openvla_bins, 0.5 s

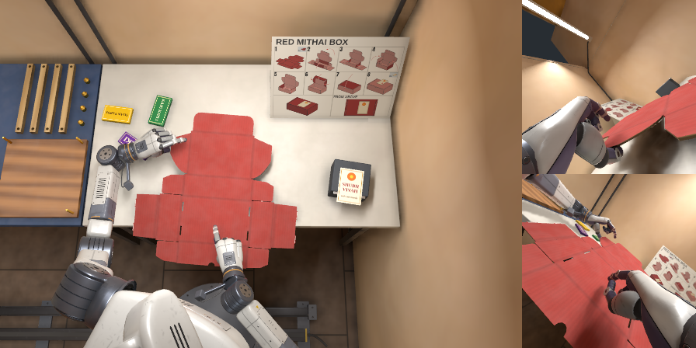R -119 228 1366, -10 -7 99, -19 -98 -8, 0, tips 33 78 94, 29 110 122, 5 40 64, -10 37 58, -22 38 54. L -267 -98 1403, 81 -17 56, -50 30 81, 33, tips 15 -13 124, 15 -80 125, 6 -44 75, -10 -40 66, -22 -39 60. Base. Camera 2188, 0 -29 -96

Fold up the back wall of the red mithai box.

124 104 152 124 132 120 0 128 128 128 128 128 128 128 128 128 128 128 128 128 128 128 128 129 127 128 128 128 88 128 128 128 128 128 128 128 128 128 128 128 128 128 128 128 128 128 128
